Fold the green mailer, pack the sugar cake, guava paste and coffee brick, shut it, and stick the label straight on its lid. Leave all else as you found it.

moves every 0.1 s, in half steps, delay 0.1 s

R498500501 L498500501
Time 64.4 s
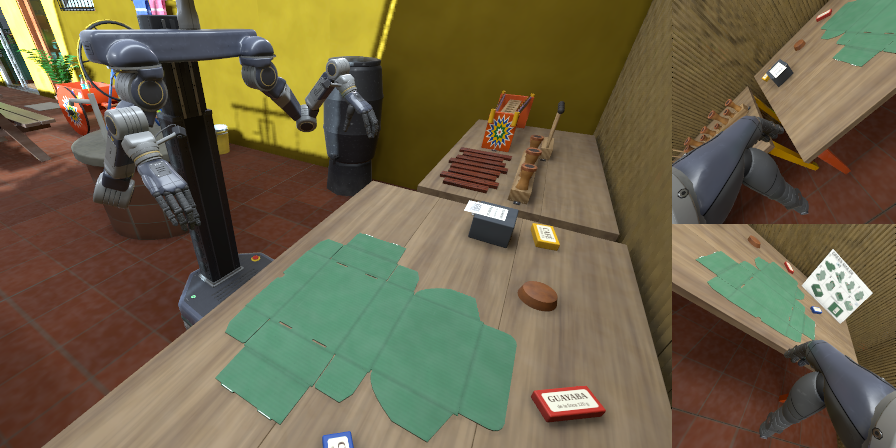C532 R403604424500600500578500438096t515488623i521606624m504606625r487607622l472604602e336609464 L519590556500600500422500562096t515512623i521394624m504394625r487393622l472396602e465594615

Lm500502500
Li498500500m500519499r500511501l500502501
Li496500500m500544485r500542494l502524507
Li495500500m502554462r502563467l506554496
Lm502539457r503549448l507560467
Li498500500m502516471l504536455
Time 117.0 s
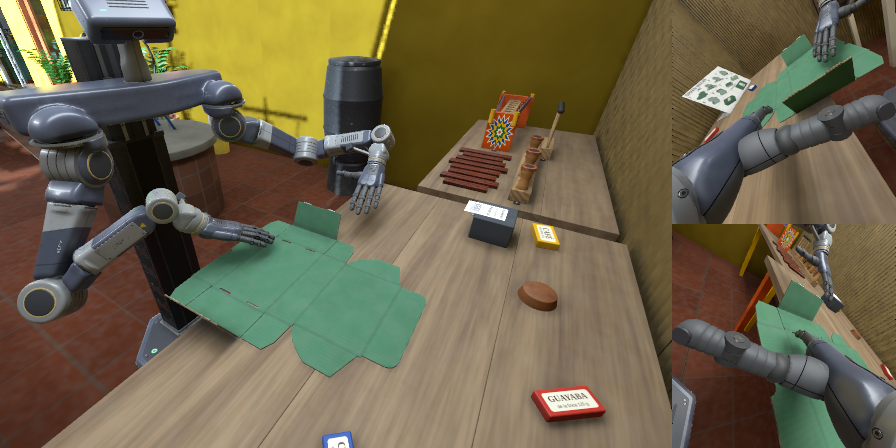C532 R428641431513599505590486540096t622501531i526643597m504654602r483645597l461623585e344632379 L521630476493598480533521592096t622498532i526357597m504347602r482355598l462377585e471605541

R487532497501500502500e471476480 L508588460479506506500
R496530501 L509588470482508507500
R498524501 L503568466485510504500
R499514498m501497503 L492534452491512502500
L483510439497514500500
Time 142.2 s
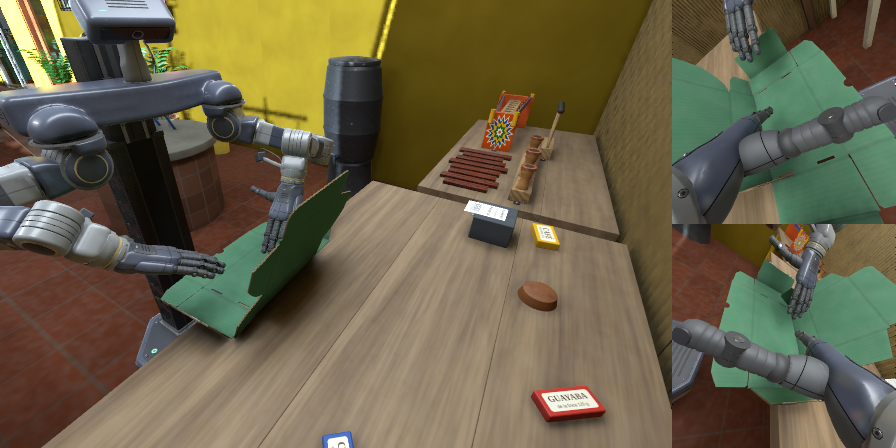C532 R414618369504600502580496560096t622501531i527643597m504653602r482645598l462624585e318574355 L465627433508597523534475591096t622499531i526356597m504346602r482355597l462377585e482597515

R513476402495476509500e564476468 L499558496
R520480404494476508500e573478469 L503548510
R528486408494476508500e582480471 L508540519
R551502420495482507500e595490474 L504532517m499505507
R575520434495486504500e610502480 Li501495493m498510513r501501502
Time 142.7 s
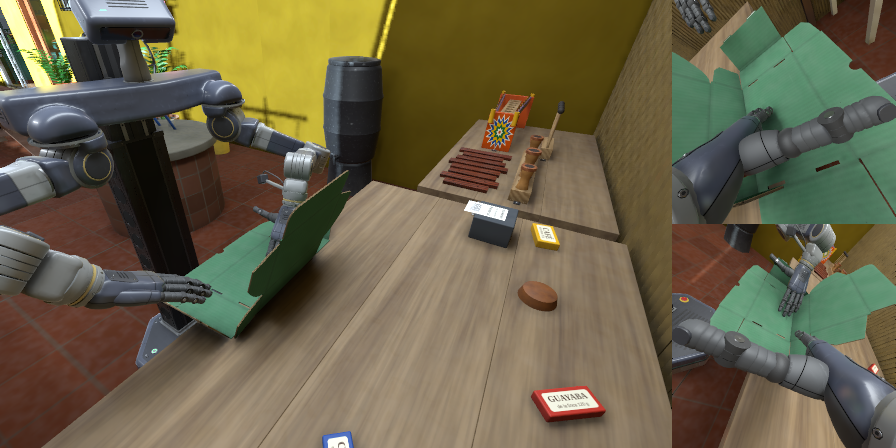C532 R419613344498600498565503576096t622501531i527643597m504653602r482645598l462624585e334570349 L465638433508598519535479591096t622499531i526355596m505341594r482354596l462377585e479603519

R586532447497486503500e621506486 L502516506i502495493m498514516r501504505
R589538458497486503500e622508498 Li503496493m497513516r501506508
R583554481494482502500e614514507 Li501501500m497514516r502507509
R573574504491476505500e604522516 Li499503504m496514516r502508509
R561578517488476507500 Lr501505505
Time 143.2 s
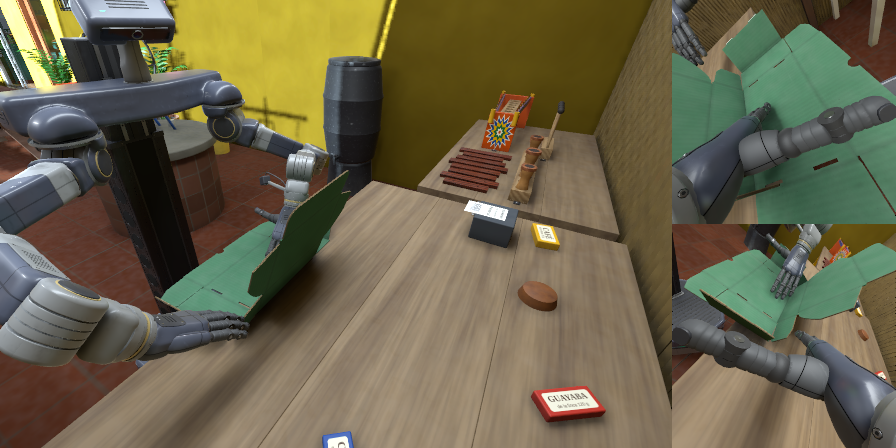C532 R441621331497600495553506585096t622501531i527643597m504653602r482645598l462624585e366572347 L465639433508598516535482592096t622499531i528352591m505341595r482355597l462377585e478605521

R546570522488478505500 Li499500499m496514516r501500499
R527544517491486502500 Li500497496r501497496
Li500495493r501499497
Li500495493m496514516r501501500
R500500500500500500500 Li500499499m497514516r500502502
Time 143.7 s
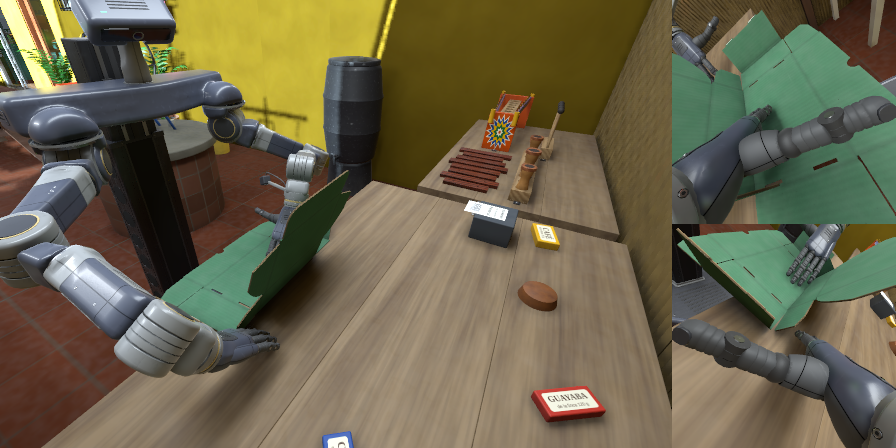C532 R451635334494599487538514591096t622501531i527643597m504653602r482645598l462624585e381577351 L465639433508598516535482592096t622499531i527353592m504341595r483353595l462377585e478605521

Li500503504m498514516
Li500504506m499514516r499504505
Li500504505m500514516r499505507
Lm500514516r499505507
Li500502502m501514516r498505507
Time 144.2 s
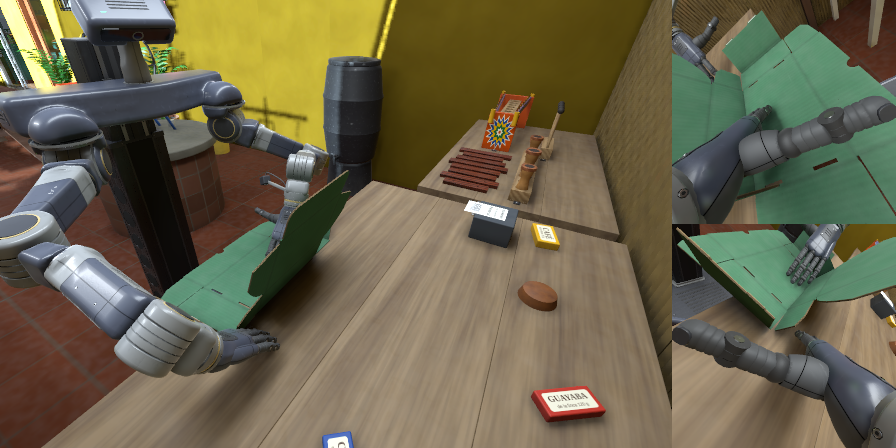C532 R451635334494599487538514591096t622501531i527643597m504653602r482645598l462624585e381577351 L465639433508598516536483592096t622499531i527355595m504341595r483355597l462377585e478605521

Li500503502
Li499503503m501514516r497500500
Li499503503m501514516r496495493
Li499501502
Lr498495493
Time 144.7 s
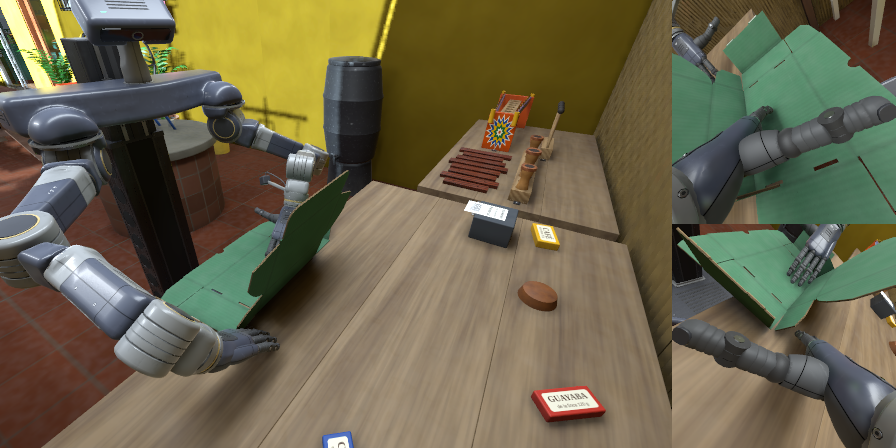C532 R451635334494599487538514591096t622501531i527643597m504653602r482645598l462624585e381577351 L465639433508598516535483592096t622499531i527357597m505342596r480354596l462377585e478605521

R489498506498500501500 Lm500513515r501495493
R468498518494498502500 Li499501502m499513515r502499499
R452496529491500502500e428490479 Lr502503504
R445496534493500504500e425490484 Li499502502m498514516r502504505
R444496536494502505500i499501498e431492489 Li499500499m498514516r501504504
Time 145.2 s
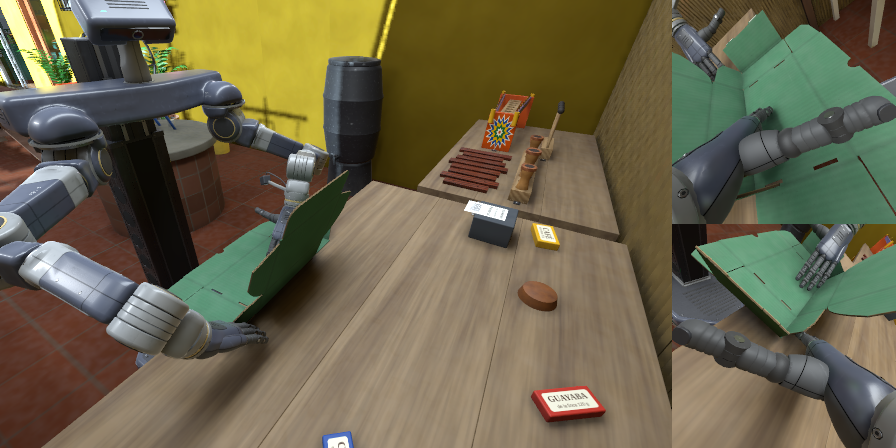C532 R442635340493598481538520590096t622501531i527643597m504653602r482645598l462624585e368575347 L465639433507598516535482592096t622499531i526356597m504341595r482353595l462377585e478605521

R446498539495506504500i500503495e434492492 Li500497495m498514516
R451496545496508501500i501504493e437492495 Li500499497r500501502
R458496555498510501500i503502496e442490498 Li501500500r500502503
R464498566500514500500i504500500 Li500502502r501503504
R474498573500518500500i505496506 Li500501503r501504505
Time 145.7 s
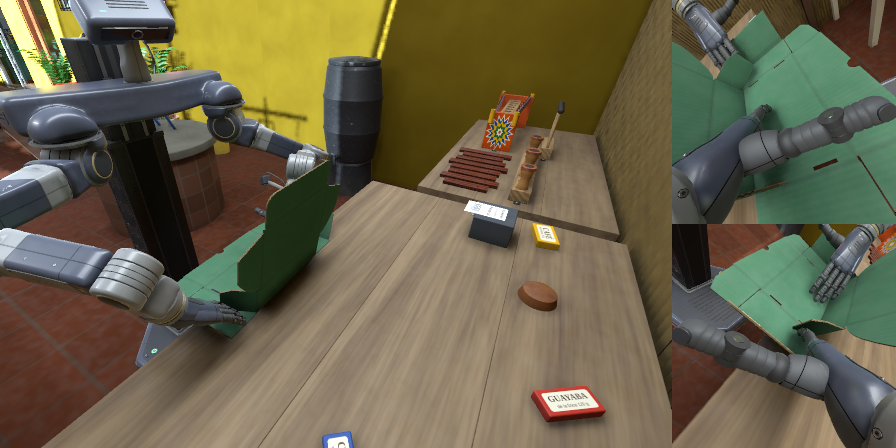C532 R430634351489597478545524586096t622501531i526646593m504653602r482645598l462624585e354573346 L465639433507598516535483592096t622499531i527355594m504341595r482354597l462377585e478605521

R484500575503522500500i504495507 Li500501502r501504505
R494502575504526499500i500495506
R503502570503530497500i497500500m501502498e488494502 Li500502502r500500499
R511502564503532497500i497502498m502503497e500486500 L502516509i500503502m499514516r500496494
R516502557503532497500i498503497m501501499r500502498 Li500503503r500495493
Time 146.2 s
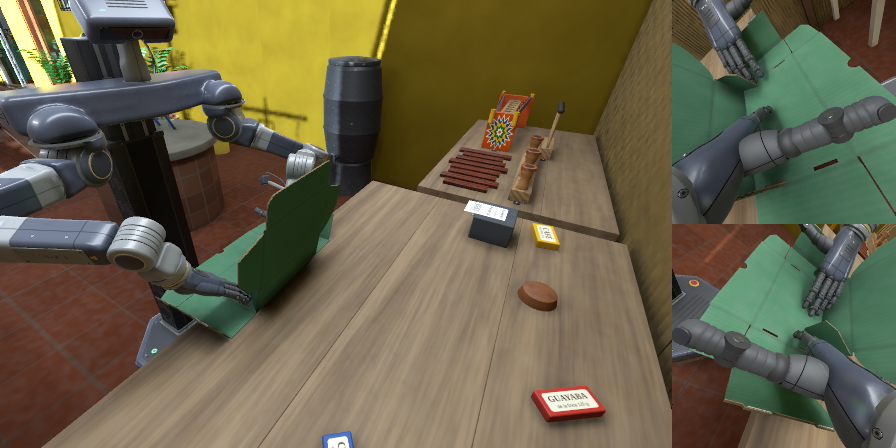C532 R428634373485597484567522570096t622501531i528642598m505654601r483643599l462624585e346571346 L465639433508598516535482592096t622499531i527356596m504341596r482354596l462377585e478605521

R516502549503530497500m500499501r500503496 Li500503503r500498496
R514502533502522499500r499504495 Li500503504r500503503
R507500515502510499500r499504495 Lm500514516r500504505
Rr498502497 Lr500503504
R500500500r498499500
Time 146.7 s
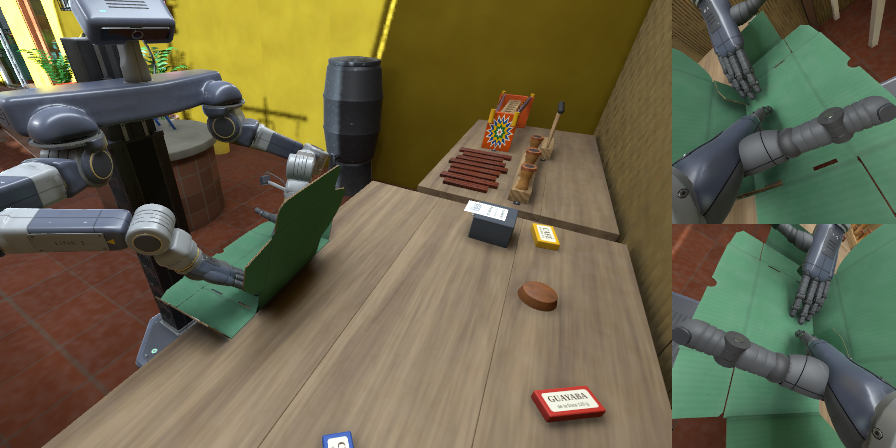C532 R431635381484598488578520559096t622501531i527644597m505653602r483647594l462624585e348570346 L465639433507598516535483592096t622499531i527357597m504341595r482354596l462377585e478605521

Rr498497504 Lr500501502
Rr499495506 Lm500514516r500502503
Rr500494508 Li500502503r500503505
Rr502494506
Rr502498502
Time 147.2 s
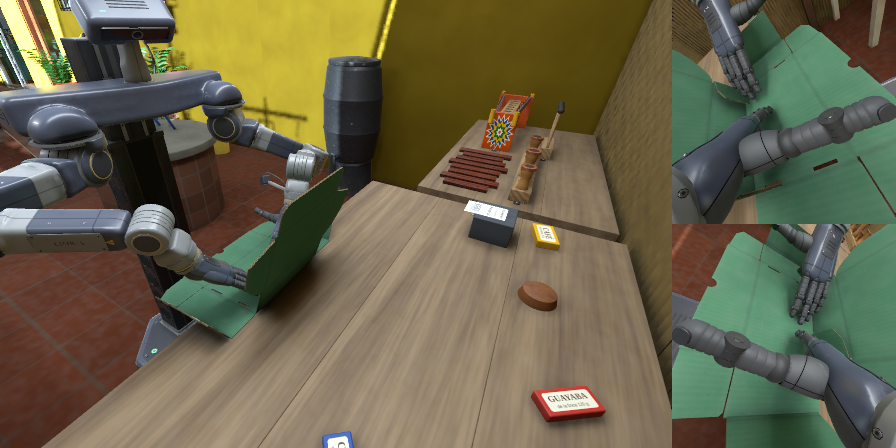C532 R431635381484598488578520559096t622501531i527644597m505653602r482642601l462624585e347570346 L465639433507598516535483592096t622499531i527357597m504342596r482355598l462377585e478605521

Rr502504495 Lr500504504
Rr501507491 Li500499498r499499499
R500502500r499507491 Li500495493r499497495
R500502500498500501500r496508489 Lr499495493
Rr495506492 Li500498496r499495493
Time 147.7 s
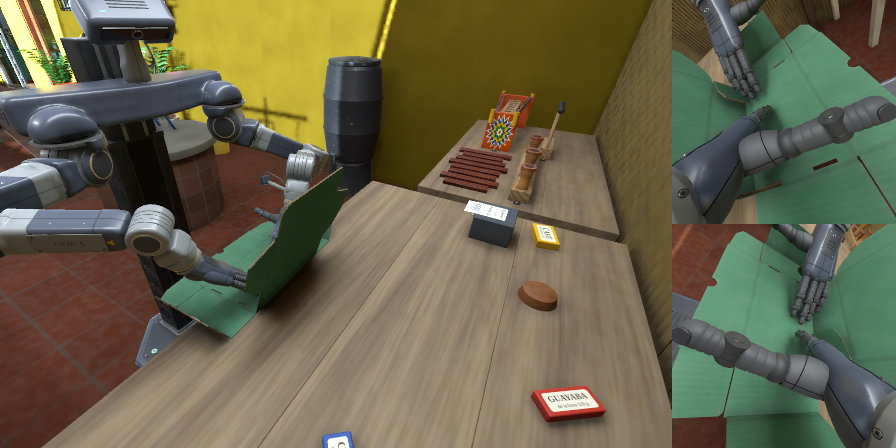C532 R431635381484598488578520559096t622501531i527644597m505653602r484646595l462624585e347570346 L465639433507598516535483592096t622499531i527353593m505341595r482354596l462377585e478605521

Rr494501499 Li500503503m499514516
Rr496495507 Li500504505r500499498
Rr498495507 Lm499514516r501503504
R500500497r503494508 Lr501505507
R495498484500490500500r506493509 Li500502504r501504505
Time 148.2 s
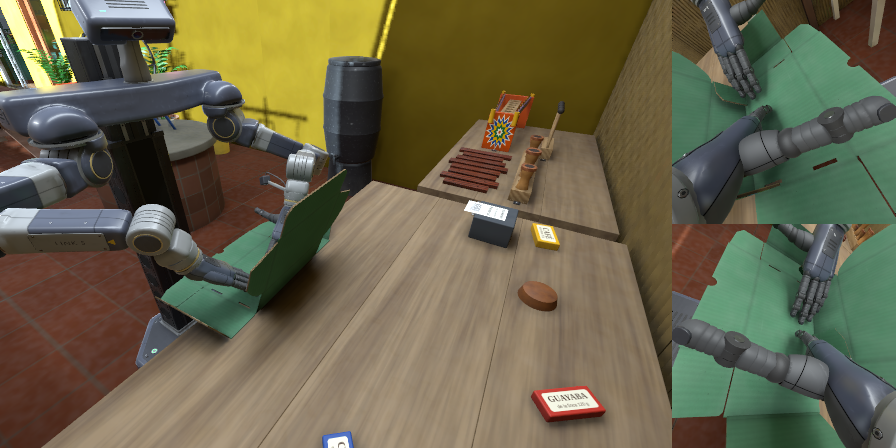C532 R431635380484598487578521559096t622501531i527644597m505653602r480645597l462624585e348570346 L465639433507598516535482592096t622499531i527355595m504341595r482352594l462377585e478605521

R486498465500480503500r508493508 Li500504505m499514516
R484496449500472503500r507497503e490502500 Li499505506r500503503
R483496439498468501500r503505493 Lm499514516r501504504
R487494430500470500500r497506493 Li499505505r501505505
R493494425503472497500r495504495 Li500505504m499514516
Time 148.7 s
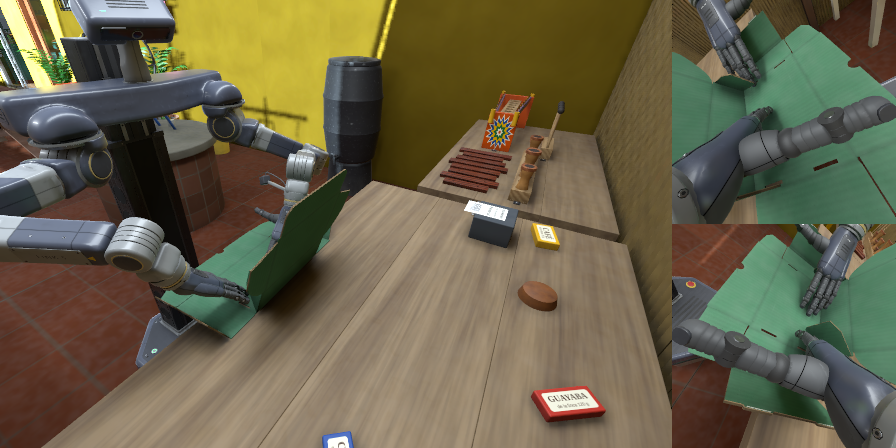C532 R427634365487598483560521577096t622501531i527644597m505653602r487643599l462624585e345572346 L465639433507598516535483592096t622499531i526357597m504342596r482356598l462377585e478605521

R509496420509474495500r495501499e522516498 Li500504504r501504504
R528500418512476493500e546518496 Li500503503m500514516r501502504
R548502422514476491500e570520497 Li501501502
R561500429516478492500e592518502 Li501500501r500501502
R568500447515482493500e604510508 Li501500500m500513515r500501501
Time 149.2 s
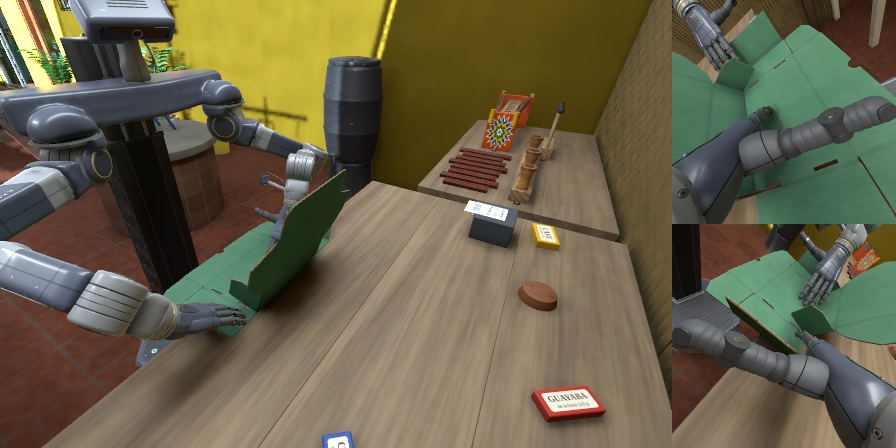C532 R437633344497600494541506591096t622501531i527644597m505653602r482645598l462624585e360578346 L465639433507598516535483592096t622499531i527357597m505342596r483355598l462377585e478605521

R569502464513486494500e609504517 Lm499512514r499498497
R567506487513490494500 Li500495493m499512514r498495493
R560518523515494493500 Li500495493m498511513r497495493
R546526550515496493500 Li499495493m498511513r497495493
R527520555513500494500 Li499495493r498495493
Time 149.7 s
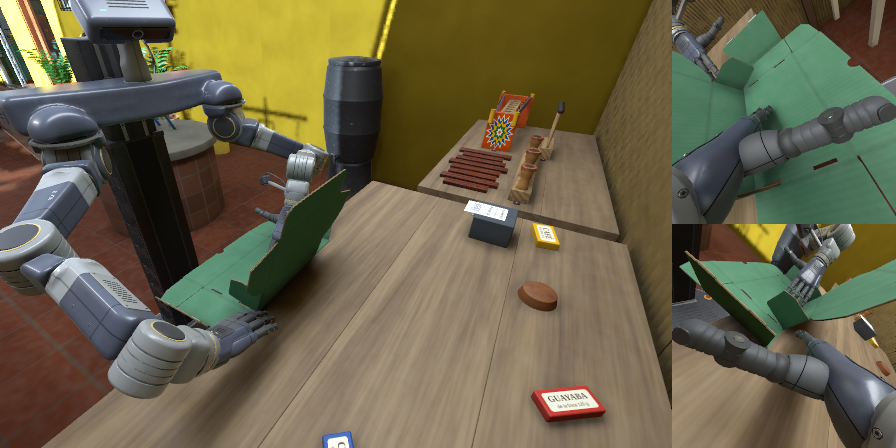C532 R454637346503599510532489594096t622501531i527644597m505653602r482645598l462624585e382583352 L465639433507598516535482592096t622499531i527354594m504341594r481352594l462377585e478605521

R509506549509502495500 Lm498513516r501498497
R489488534503500497500e464500488 Li500498496r502503503
R479480522 Li501503504r502505507
R488486510 Li500506507r501504505
Ri502501498 Li500505506m499512515
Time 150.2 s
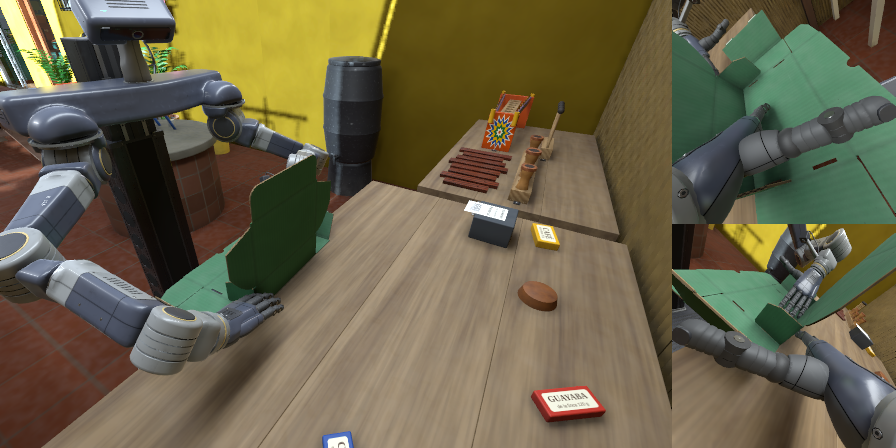C532 R453635354505599514532486593096t622501531i526643597m505653602r482645598l462624585e376584350 L465639433507598516535482592096t622499531i527353592m504341595r482353595l462377585e478605521

Ri502501498 Lr501503503
Ri502502497 Li500501502m500511513r501504504
Ri502502498 Li500503504m500510513r501505505
R502502499i501501500 Li500504506m500508511r501504506
R505504496i501499502 Lm500506508
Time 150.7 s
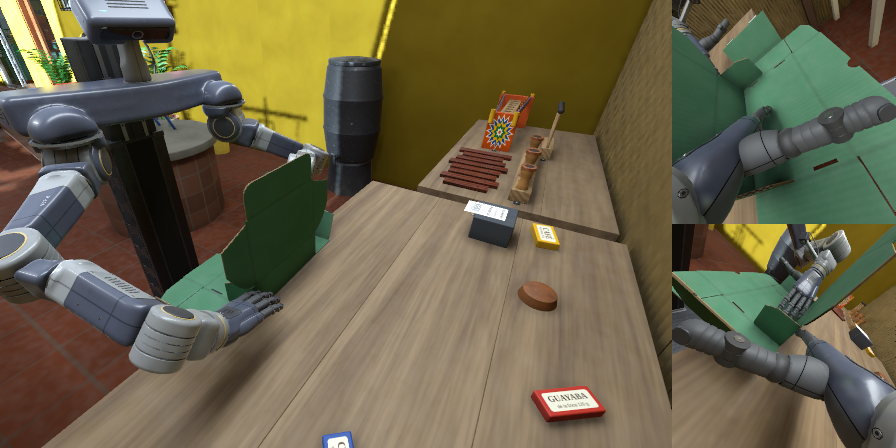C532 R453635354505599514532485593096t622501531i528645595m505653602r482644598l462624585e376584350 L465639433507598516535483592096t622499531i527357597m504342596r483356598l462377585e478605521

R506506495i500497503 Lm500505507
R507510489i499498501 L502504509i500502502m499506507r500502502
R508514475 L502474512i501497496r498496495
R498506460497502503500i499501499 L501444520512498498500i501495493m499504505r498495493
R471480446488506505500 L496426537503496500500i500495493m499496495r499495493
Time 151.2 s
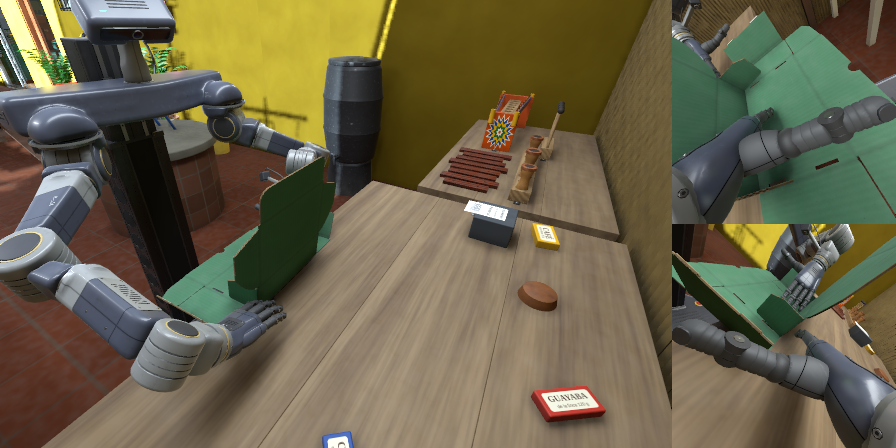C532 R454638348504599514533486593096t622501531i527643597m505653602r482644598l462624585e381584352 L466633435508598520534479592096t622499531i527356596m504349605r482354596l462377585e480601521

R446456441482510507500e455462480 L493422555498494501500m500494493e505468537
R433448446482512507500e437456477 L492422563496494501500i500498498m501497496r501499498
R428448466487514506500 L494428562494494502500m501501501
R423450501493518504500 L496436555494496505500i500500499m501503503r500498497
R416452530497522500500e373484493 L497450544495496504500i500502502
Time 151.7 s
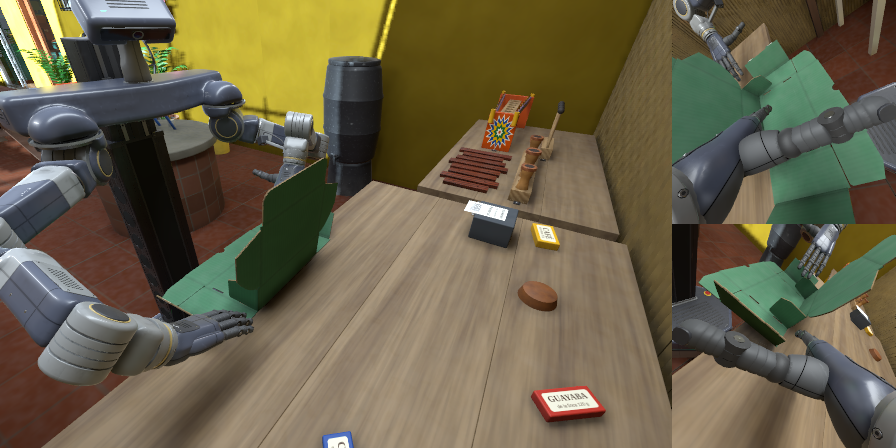C532 R439626337500600500543500590096t622501531i527643597m505653602r482644598l462624585e367576347 L464614449505599515530484594096t622499531i527354594m504345600r483355598l462377585e479596531

R413456543502524499500e370486506 L496476524i500502503m500501501
R417464550504526499500e377496518 L498494507500500500500
R422480559506530498500e379504529
R426492568506534495500e379512542 Li500501500
R429498574508534494500e384520554 Li500499499
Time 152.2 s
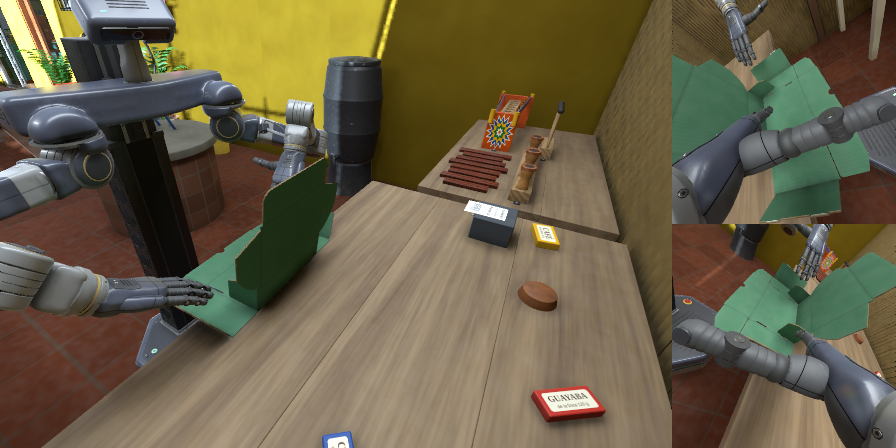C532 R416617350502600501566498575096t622501531i527643597m505653602r482644598l462624585e332573349 L464609453504599513529486595096t622499531i527356597m504346602r482355598l462377585e478595535

R433500573508534494500e390518564 Li500498497
R440502565508530494500e404516569
R454502551506522495500e426516561
R476500527503512497500e467510532 Li500497496
Re489502509
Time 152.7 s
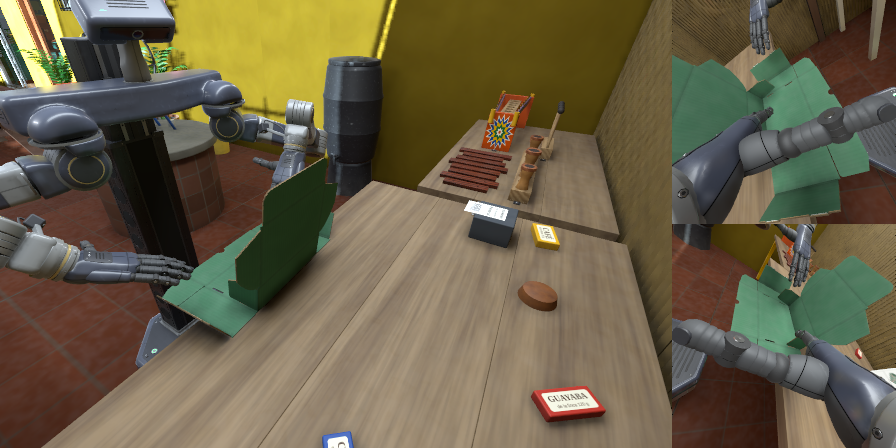C532 R400617367509600505584490554096t622501531i527643597m505653602r482644598l462624585e303578368 L464609453504599513529486595096t622499531i527357598m504346602r482355598l462377585e478595535

hold
R500500500 Li500498498
hold
Li500500499
R500500503 Li500502502
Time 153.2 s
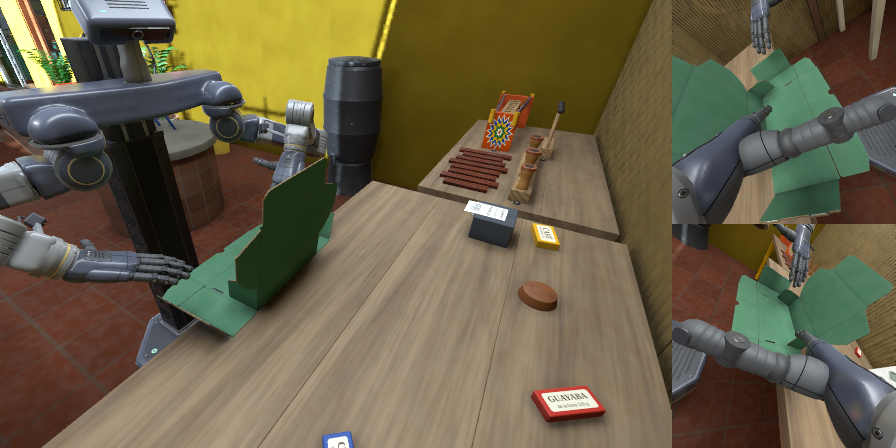C532 R400617367508599505584490554096t622501531i527643597m505653602r482644598l462624585e303578367 L464609453504599513529486595096t622499531i527355595m504346602r482355598l462377585e478595535

R498498504 L498498501
hold
hold
hold
B498499500
B489496502
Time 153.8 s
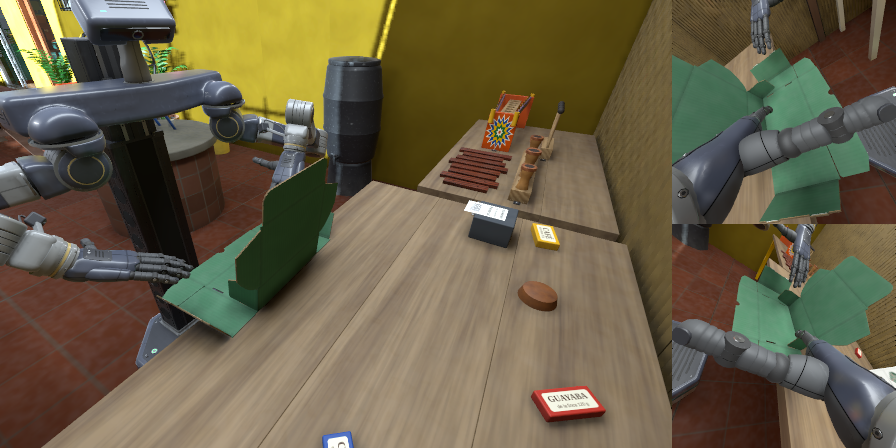C532 R400617367508600505584490554096t622501531i527643597m505653602r482644598l462624585e303578367 L464609453504599513529486595096t622499531i527356597m504346602r482355598l462377585e478595535

B476492505
B464488507
B454484508
B448482510
B446481511
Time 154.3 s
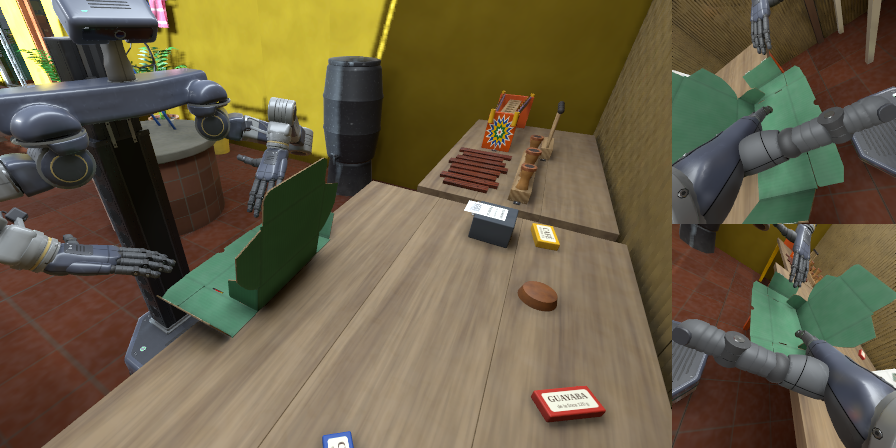C532 R384617373508600506582490556096t622501531i527643597m505653602r482644598l462624585e284578371 L446609460504599513527486595096t622499531i527356597m504346602r482355598l462377585e455595543

B447482510
B453484509
B462487508
B473491505
R504502499 B486495502
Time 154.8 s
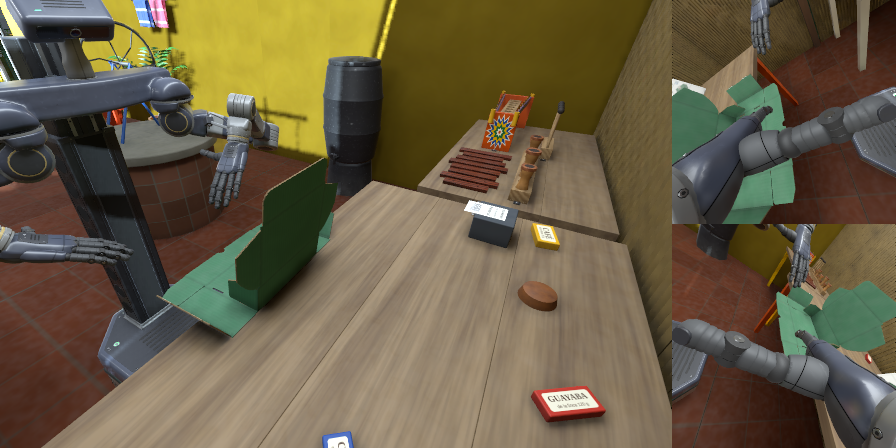C532 R362617379508599506580490559096t622501531i527643597m505653602r482644598l462624585e265578374 L421609468504599514524486596096t622499531i527356597m504346602r482355598l462377585e431595551

hold
hold
hold
hold
R498500507 L503498500
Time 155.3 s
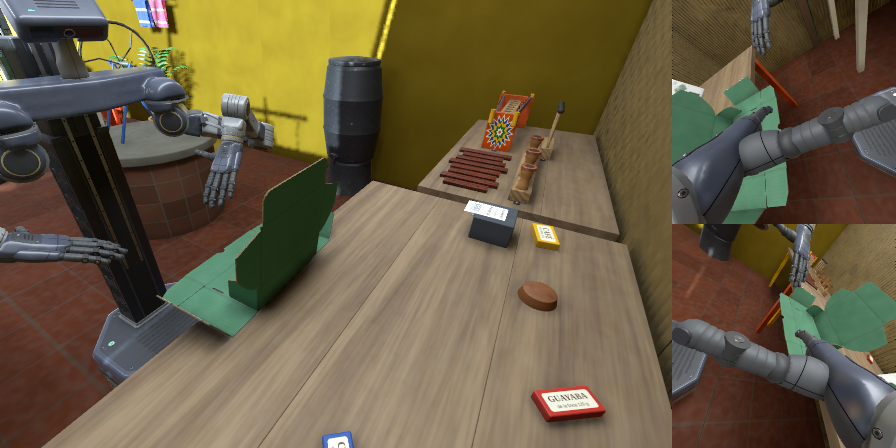C532 R360617379508600506580490559096t622501531i527643597m505653602r482644598l462624585e262578374 L418609469503599514523486596096t622499531i527356597m504346602r482355598l462377585e427595552

R508510532498508501500 L532500489
R519522562498516504500 L565500478502502499500
R526528579498520504500e505476493 L584500473504502499500
R528532585497522505500e516466482 L592500471504502499500
R528536588497524505500e534464472 L597498470502504499500e514486479
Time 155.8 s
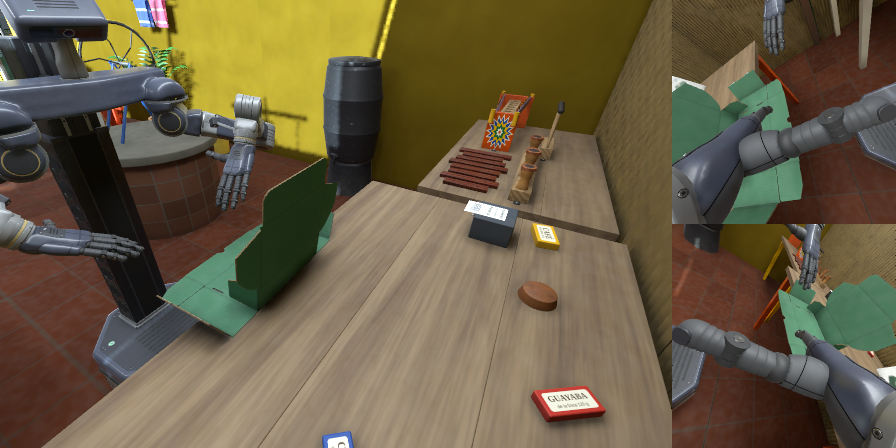C532 R363621391506600504586493550096t622501531i527643597m505653602r482644598l462624585e263576373 L431609465504599515524484596096t622499531i527356597m504346602r482355598l462377585e430592547

R528540585497522503500e554468461 L597500467502504499500e520466458
R528554575499518498500e570498456 L595502464503502497500
R531568563500516497500 L589508458505502496500
R530576553502512496500 L567524443505506496500
R531580547502510496500 L539542427505508496500
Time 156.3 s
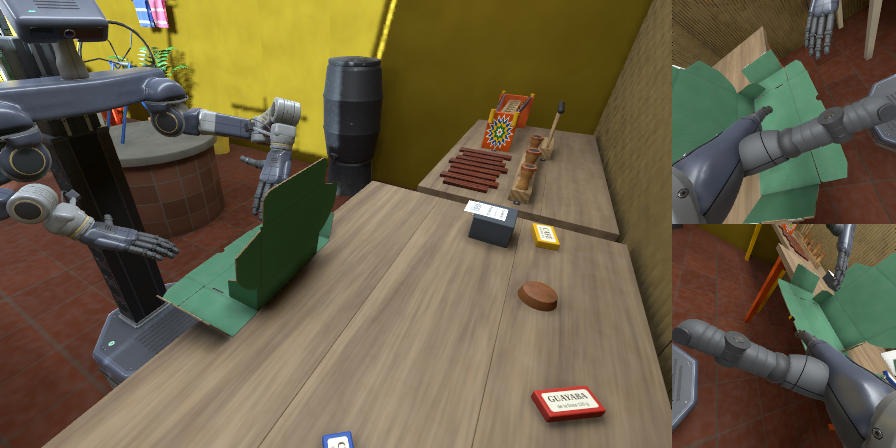C532 R372635412503600501594496533096t622501531i527643597m505653602r482644598l462624585e279574363 L457610455504598519527481594096t622499531i527356597m504346602r482355597l462377585e436584533

R539576541499510496500 L515554420505508496500
R549564535499508496500 L501560422505508496500
R562538522 L496564439502506496500
R567512510 L494566458e492520468
R543500506 L496564480e494520487
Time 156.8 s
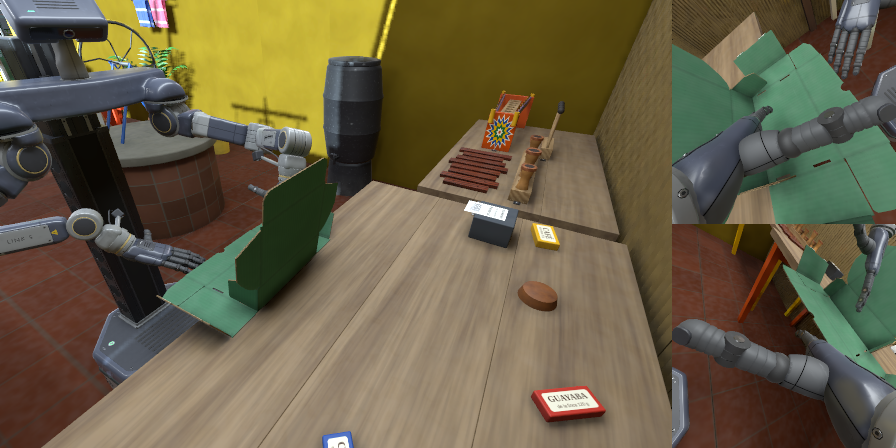C532 R387654422506600502596493526096t622501531i527643597m505653602r482644598l462624585e300604364 L463627434508597523533476591096t622499531i527356597m504346602r482355597l462377585e435586511

Rl499500501 L498558494
Rl498499501 L500548510
R500494500 L505538519
R507472502l499502497 L503530516m500505506
R511446501498498501500 L502520509507500499500m500512514r499495493
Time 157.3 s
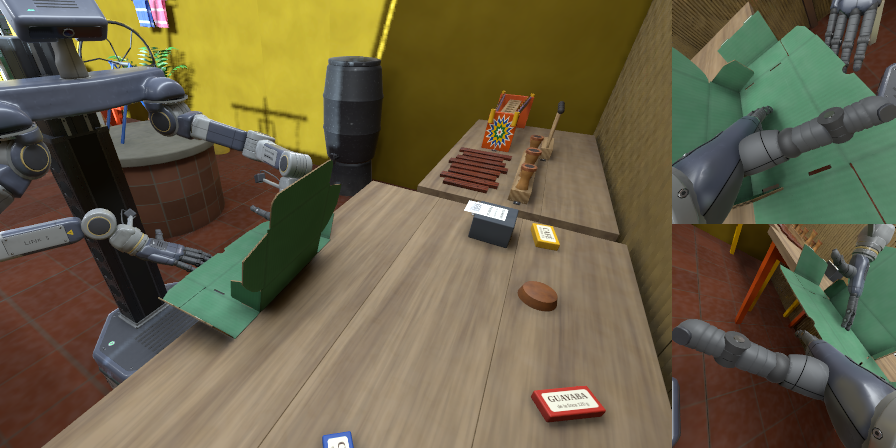C532 R390653423507600502596493526096t622501531i527643597m505653602r482644598l461621588e302604364 L463638434508598520533479592096t622499531i527356596m504341594r482354596l462377585e434592513

R515432496498496504500r500502498 Li500503503r499495493
R516426492498494504500r500503497 Li500504505m499514516r499495493
R526430484498492504500r500503497 Li499506506r500501501
R535436476498492504500r500500499 Li499507508m499514516r501504505
R547444469497494505500r500499501l497504495 Li499508508
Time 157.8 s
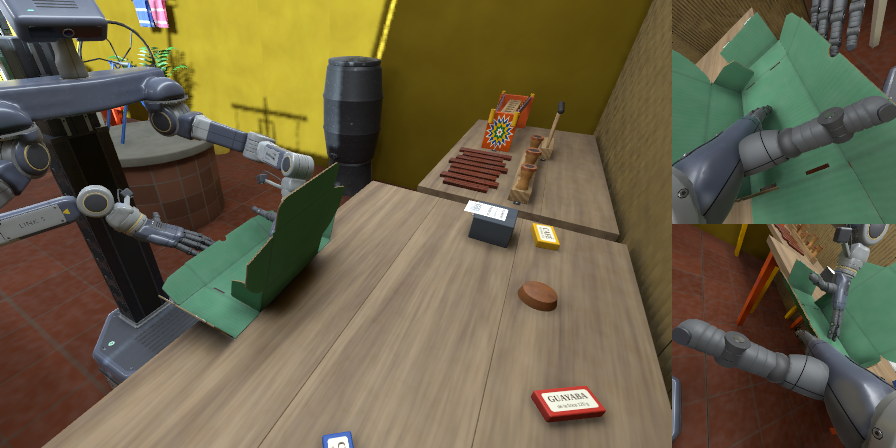C532 R394637421502600501596497529096t622501531i527643597m505653602r482647595l462620589e311594359 L464639434507598516534482593096t622499531i527356596m504341595r482350590l462377585e434593514

R555454466495492507500r500498501 Li500508508m499514515
R560468459495490509500r499499501l495503495 Lm501514515
R561480458495488512500l494503495 Li502503504m503514515r499495493
R557494459495488512500l494503495 Li503502503m505514514
R548506464495490509500r496503496l501501498e541482505 Li504501501m506513514r499495493
